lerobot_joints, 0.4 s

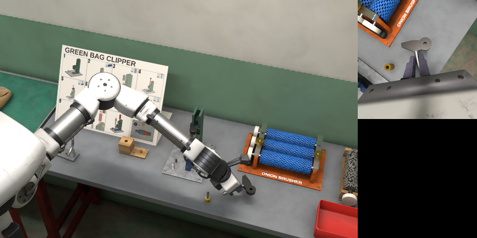R joints -3 105 114 95 -68 -52 104, 756 -401 71, 48 -26 -84, -48 -88 -1, 11. Torso joints 604. Base. Camera -159 -794 1291, 60 41 -69, 57 -82 1
{"j1.pos": -2.8, "j2.pos": 104.5, "j3.pos": 114.1, "j4.pos": 95.2, "j5.pos": -67.9, "j6.pos": -52.4, "j7.pos": 103.7, "grip.pos": 10, "t1.pos": 603.6, "forward.pos": 0.0, "left.pos": 0.0, "turn_left.pos": 0.0}

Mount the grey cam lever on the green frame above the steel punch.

{"j1.pos": -6.6, "j2.pos": 106.4, "j3.pos": 109.3, "j4.pos": 96.3, "j5.pos": -73.8, "j6.pos": -54.6, "j7.pos": 100.9, "grip.pos": 0, "t1.pos": 603.8, "forward.pos": 0.0, "left.pos": 0.0, "turn_left.pos": 0.0}
